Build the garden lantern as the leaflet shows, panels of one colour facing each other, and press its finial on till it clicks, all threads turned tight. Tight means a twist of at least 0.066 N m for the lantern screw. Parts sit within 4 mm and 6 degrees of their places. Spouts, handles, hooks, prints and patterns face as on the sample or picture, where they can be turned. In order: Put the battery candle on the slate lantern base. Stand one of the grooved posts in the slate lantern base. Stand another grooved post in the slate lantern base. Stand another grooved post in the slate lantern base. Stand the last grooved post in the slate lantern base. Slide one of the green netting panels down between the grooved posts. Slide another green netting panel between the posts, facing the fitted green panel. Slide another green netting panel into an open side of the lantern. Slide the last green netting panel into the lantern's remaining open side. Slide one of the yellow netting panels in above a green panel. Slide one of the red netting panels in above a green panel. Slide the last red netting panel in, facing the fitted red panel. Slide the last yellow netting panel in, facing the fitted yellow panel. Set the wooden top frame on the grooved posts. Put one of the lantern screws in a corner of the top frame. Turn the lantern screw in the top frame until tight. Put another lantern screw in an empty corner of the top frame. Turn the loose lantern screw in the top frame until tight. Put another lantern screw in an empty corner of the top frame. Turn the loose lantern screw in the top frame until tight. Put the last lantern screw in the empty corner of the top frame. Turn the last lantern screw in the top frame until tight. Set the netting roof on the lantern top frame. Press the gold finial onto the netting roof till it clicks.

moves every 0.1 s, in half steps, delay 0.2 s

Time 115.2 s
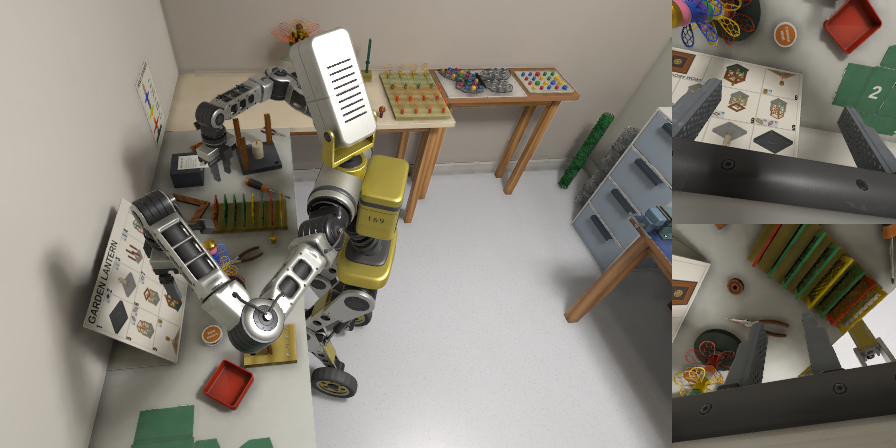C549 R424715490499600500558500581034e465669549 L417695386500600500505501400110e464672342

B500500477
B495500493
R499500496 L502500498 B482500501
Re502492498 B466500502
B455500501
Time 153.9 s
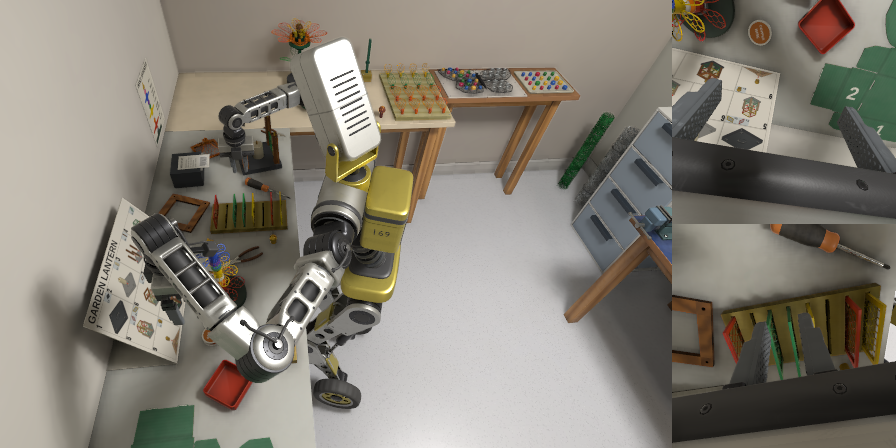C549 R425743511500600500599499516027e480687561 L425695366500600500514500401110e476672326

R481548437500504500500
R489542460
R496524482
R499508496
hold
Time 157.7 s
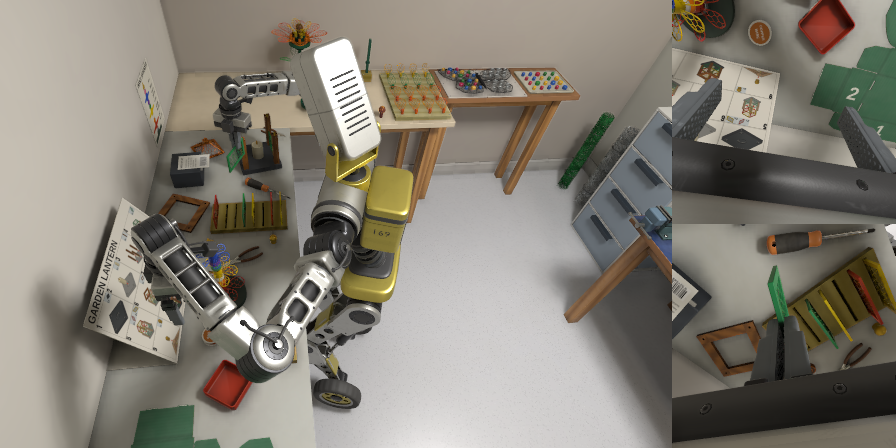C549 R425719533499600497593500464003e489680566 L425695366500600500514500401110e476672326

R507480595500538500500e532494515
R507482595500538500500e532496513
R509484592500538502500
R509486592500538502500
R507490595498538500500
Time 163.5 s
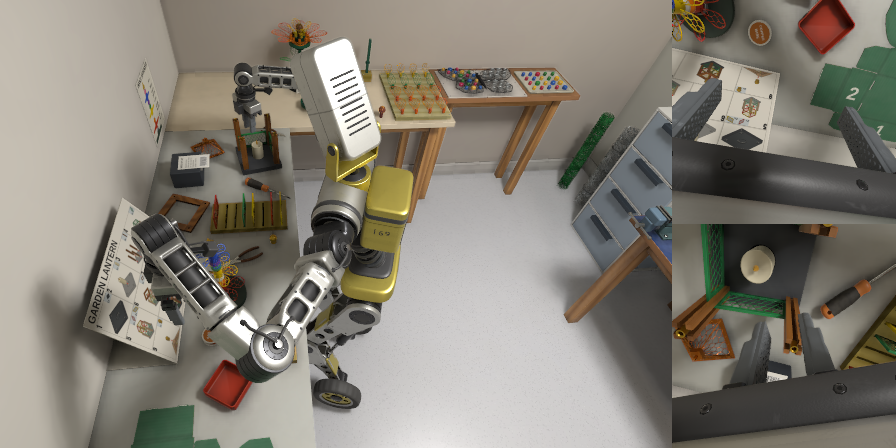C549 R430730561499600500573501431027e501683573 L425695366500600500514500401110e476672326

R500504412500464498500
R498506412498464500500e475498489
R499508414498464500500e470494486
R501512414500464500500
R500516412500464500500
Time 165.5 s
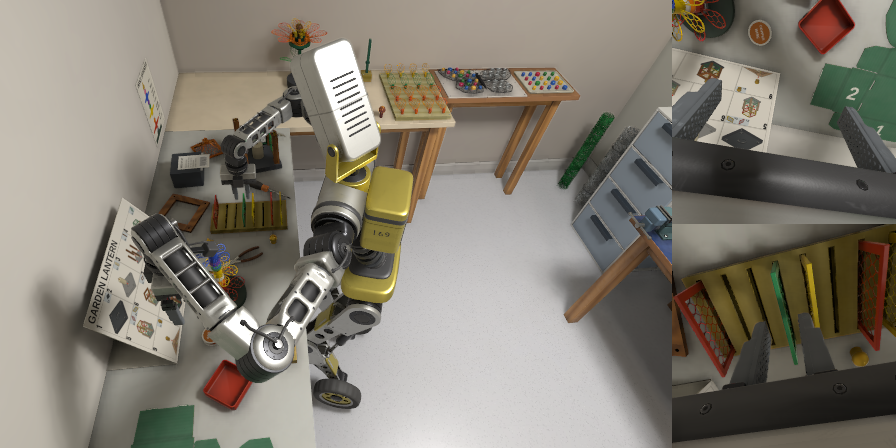C549 R430753499500600500599500513027e475692556 L425695366500600500514500401110e476672326

R500530500
R500536500
R500536500
R500522500
hold
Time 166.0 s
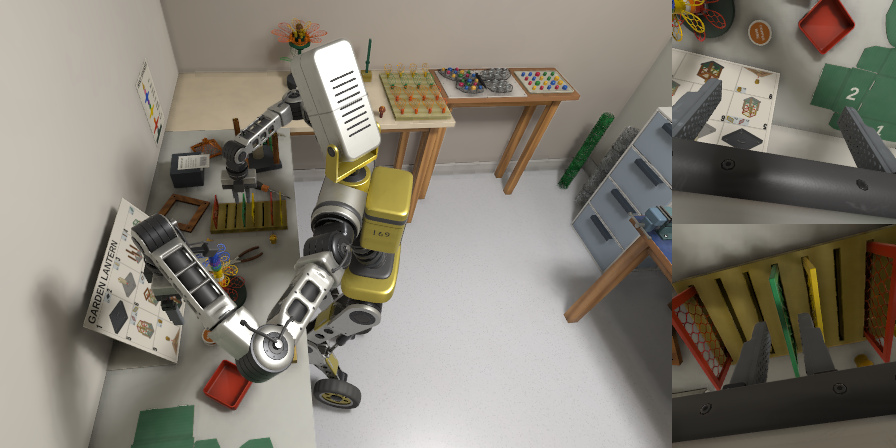C549 R430760499500600500599500513027e475695556 L425695366500600500514500401110e476672326

hold
hold
R500500500
R500500500500500500472
hold
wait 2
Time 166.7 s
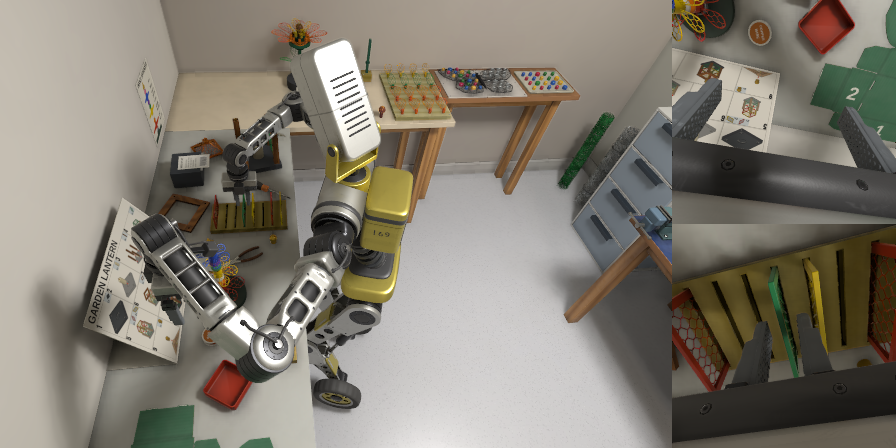C549 R430761499500600500599500513003e475696556 L425695366500600500514500401110e476672326

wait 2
R500482500
R500464500
R500454500
R501450504500502500500
R502438518500512500500
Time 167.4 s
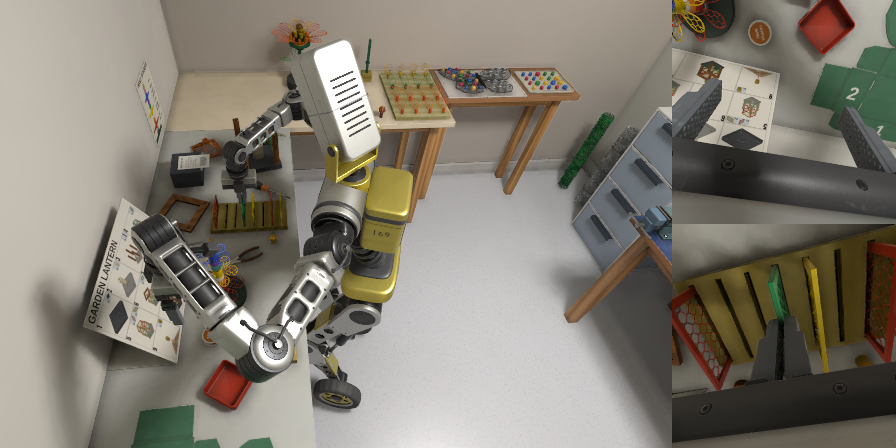C549 R430755499500600500599500513003e475693556 L425695366500600500514500401110e476672326

R506432534500522498500
R509434547500528498500
R509442557500532500500e540470532
R510452561498536500500e542472529
R510460559498536500500
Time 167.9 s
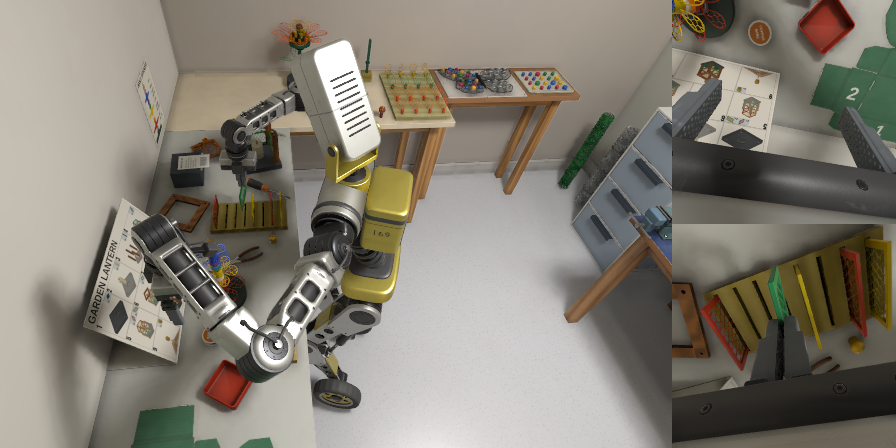C549 R432739507500600499600500496003e482686562 L425695366500600500514500401110e476672326

R510466559500536500500
R510468559500536500500
R510470561498536500500
R510472561498536500500
R508472560500536500500
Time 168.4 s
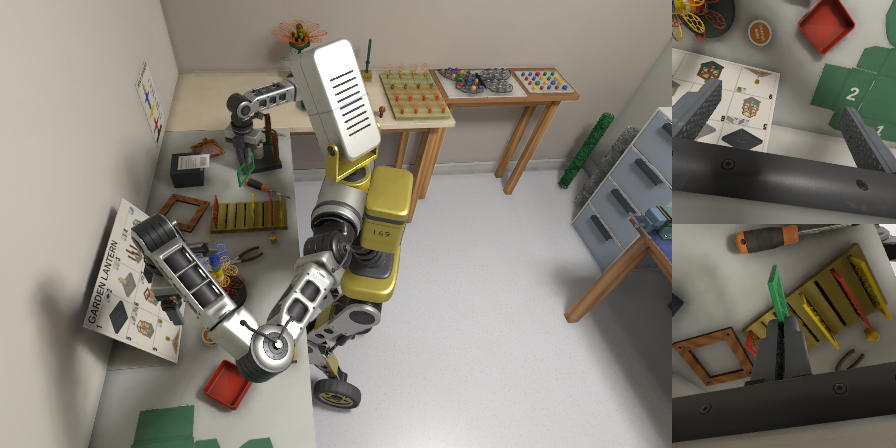C549 R434728526499600498591500459003e493682569 L425695366500600500514500401110e476672326

R508474560500536500500
R510476561500536500500
R510474561500536500500
R510474559498536500500
R510476559498534500500
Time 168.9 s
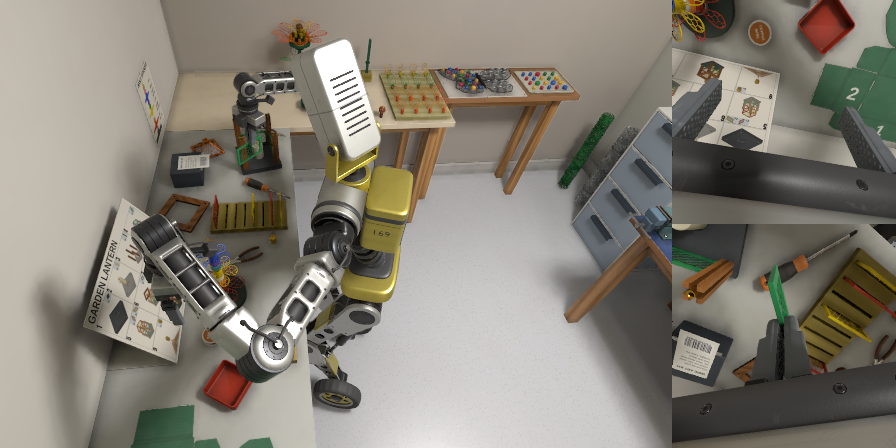C549 R437722541498600498575500434003e502681573 L425695366500600500514500401110e476672326

R510478559500536500500
R510478559500536502500e522490505
R508484560500534502500e522494505
R509494555500532502500e524496505
R506508544500526500500e519500504
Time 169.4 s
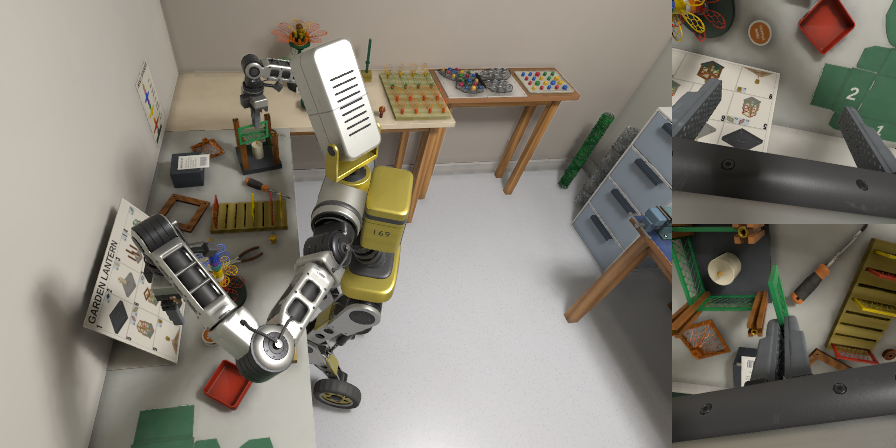C549 R439715557496600497549500413003e509680575 L425695366500600500514500401110e476672326

R505516530500518500500e513506503
R503514514
R501506504
hold
hold
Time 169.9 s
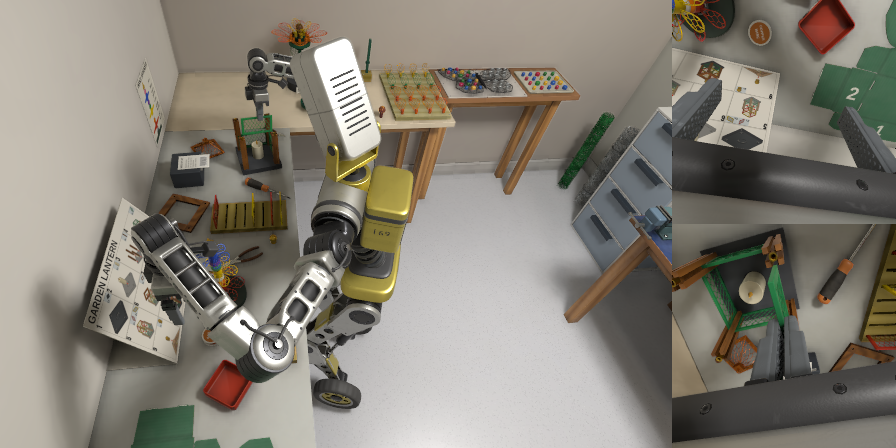C549 R440718565495600498533500406003e512681575 L425695366500600500514500401110e476672326

R498508498
R500514498
R504512501
R507510503
R506514501
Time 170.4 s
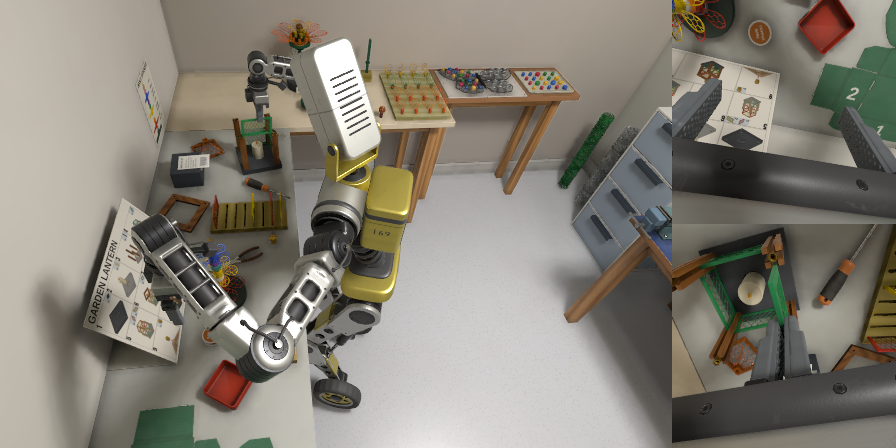C549 R441720565495600498533500406003e513681576 L425695366500600500514500401110e476672326

R502518500
R500512502
hold
R500500500
hold
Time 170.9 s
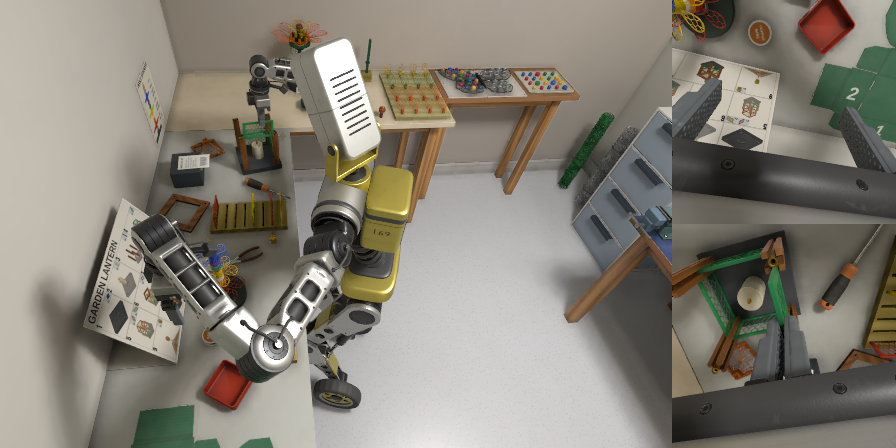C549 R441723566495600498533500406003e514682576 L425695366500600500514500401110e476672326

R500504498
R495520497503500495500
R491538498504500491500
R493560497503500493500
R498576500
R500584502
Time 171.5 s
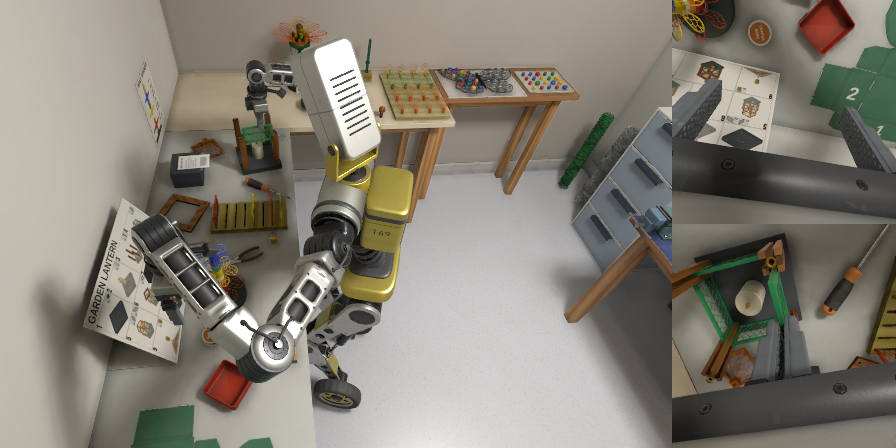C549 R440731565500600500533500406003e511684575 L425695366500600500514500401110e476672326

R500586502
R500580500
R500568500
R500548500
R500532500
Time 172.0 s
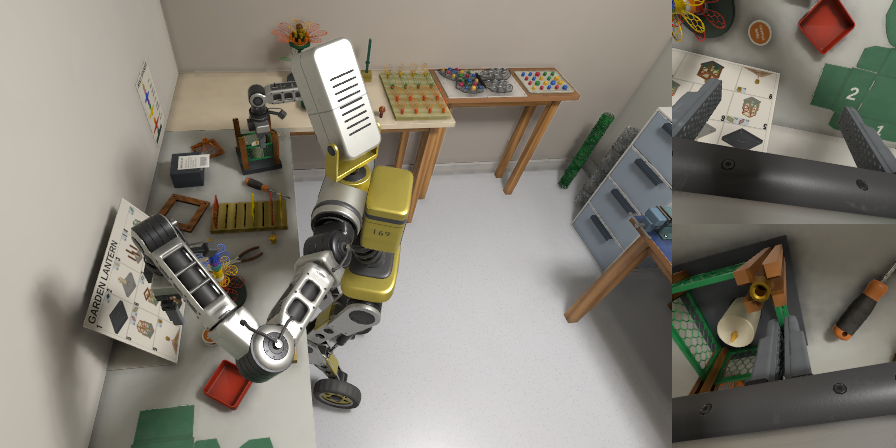C549 R440752565500600500533500406003e511690575 L425695366500600500514500401110e476672326

R500516500
hold
hold
R500500500500500500524
hold
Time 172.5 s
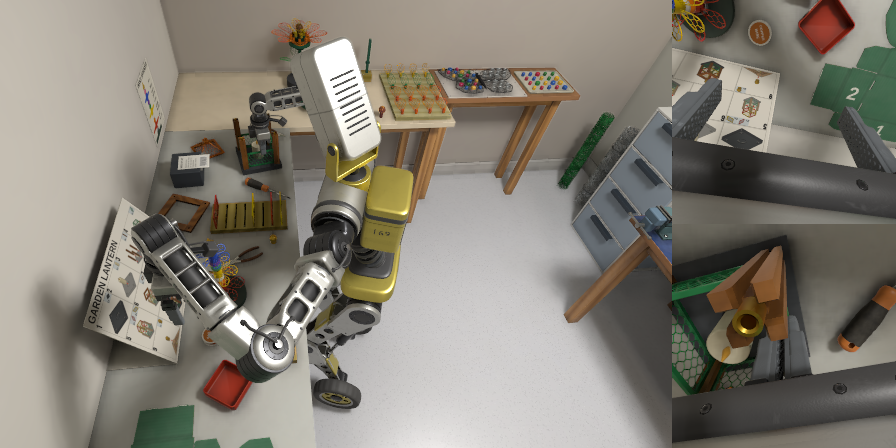C549 R440757565499600500533500406003e511691575 L425695366500600500514500401110e476672326

hold
hold
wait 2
R500478498
R501456494500496500500e500482502
R509454475500482500500
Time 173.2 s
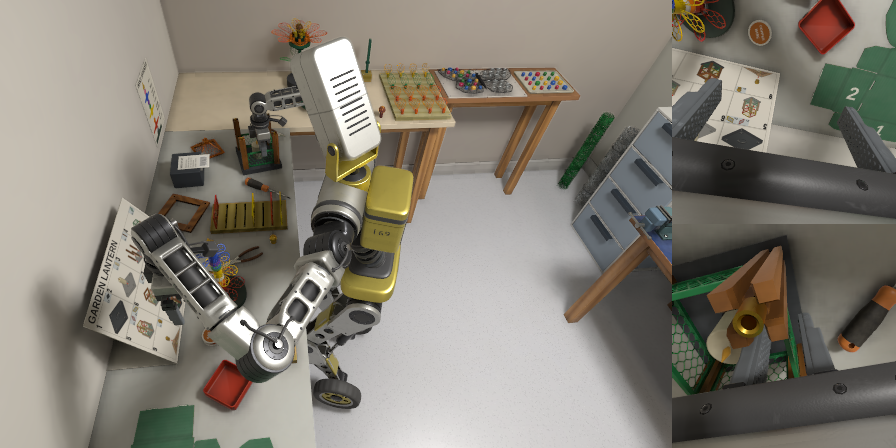C549 R440755565499600500533500406027e511690575 L425695366500600500514500401110e476672326

R518466455500470498500
R522478442500464498500
R521486440500462500500
R521492440500462500500
R521496440500462500500
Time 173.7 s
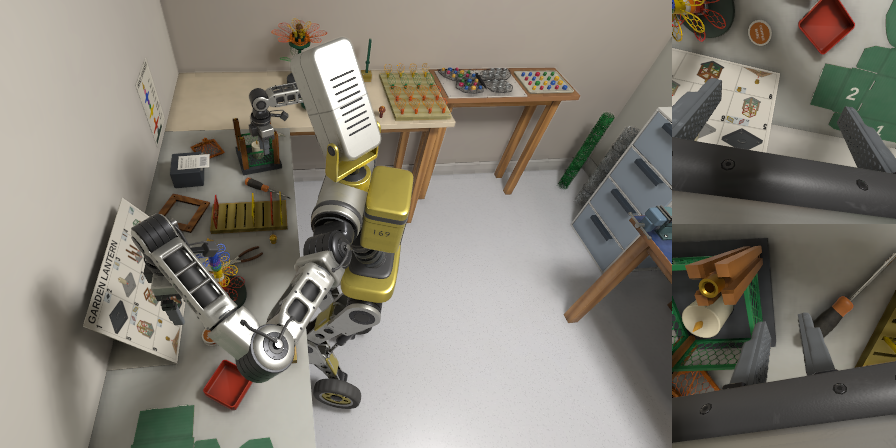C549 R445746552500600500560500420027e513688576 L425695366500600500514500401110e476672326

R521498438500462498500
R521498438500462498500
R521500440500462500500
R521500440500462500500
R521500440498462498500
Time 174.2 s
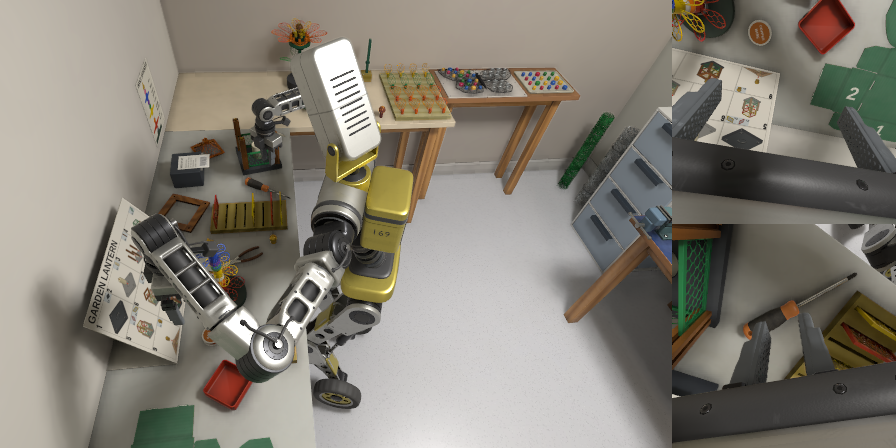C549 R450746537500600501582500443027e511688575 L425695366500600500514500401110e476672326

R521502440498462498500e479494497
R523504439500462500500
R521504440500462500500
R521506440500462500500
R521508440500462500500
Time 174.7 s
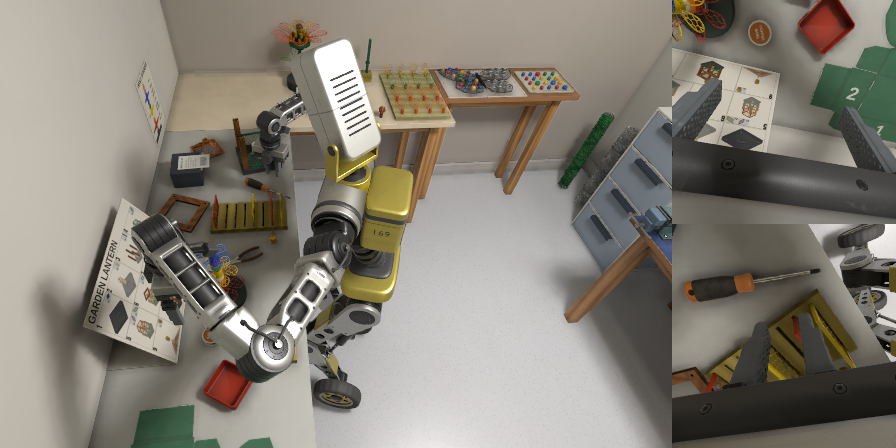C549 R456746520500600500597500476027e504688574 L425695366500600500514500401110e476672326

R521514440500462498500
R520518444500464498500
R515524458498472500500
R512528471498482500500
R507520484500490500500
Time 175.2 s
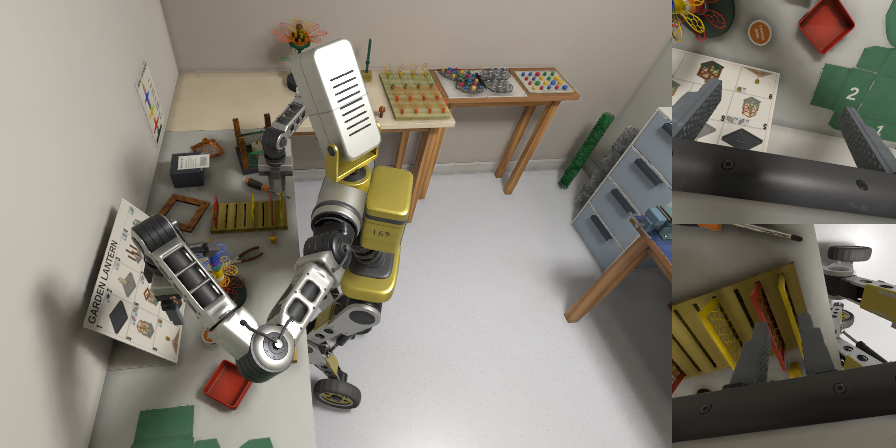C549 R461750505501600501600499509027e494690569 L425695366500600500514500401110e476672326

hold
hold
hold
hold
R500516500
R502532500
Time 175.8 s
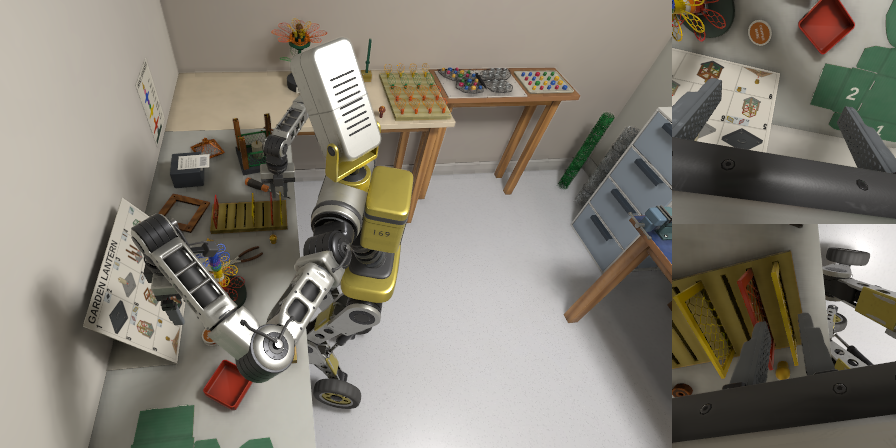C549 R462753503501600501599499513027e492692569 L425695366500600500514500401110e476672326

R502538500
R500534500
R500520500
hold
R500500500
